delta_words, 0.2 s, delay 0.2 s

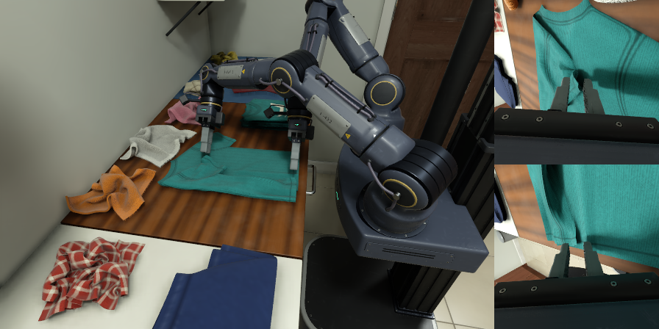R 118 510 661, -12 79 -60, 16 61 77, 20. L -139 507 750, -13 77 -63, 16 64 75, 19. Base. Camera 1349, -2 61 80, 100 3 0

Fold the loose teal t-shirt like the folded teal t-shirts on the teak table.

R right 2 up 24 away 15 tipaway 5 tipright 1 open 3 L right 2 up 24 away 5 tipaway 6 tipright 1 open 3 B500500500
